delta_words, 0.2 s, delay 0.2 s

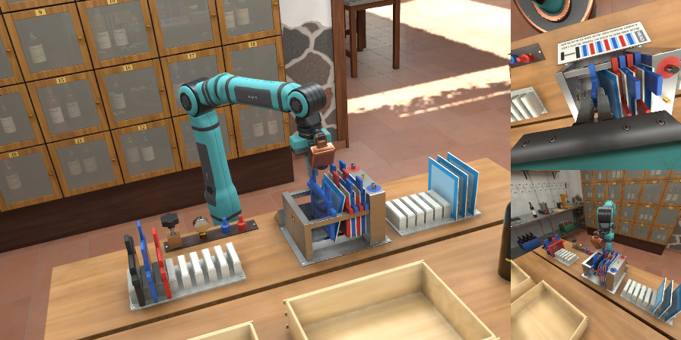R 85 728 1340, 0 100 -1, 96 0 27, 8. Base. Camera 1829, -5 46 88, 99 12 0

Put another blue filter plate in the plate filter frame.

R right 29 down 4 away 8 tipaway 0 close 7 B500500500
